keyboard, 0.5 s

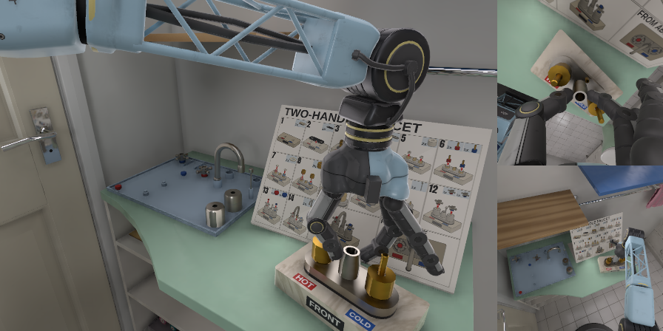R 159 314 385, 1 100 0, 99 -1 -13, 22, tips 0 -24 176, 30 105 171, 0 21 178, -30 110 169. Camera 1250, 0 40 92, 100 1 0

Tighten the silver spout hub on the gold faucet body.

> f1 q22 z9 thumb 0 -6 1 index 0 1 -1 middle 0 7 1 ring 0 3 -2
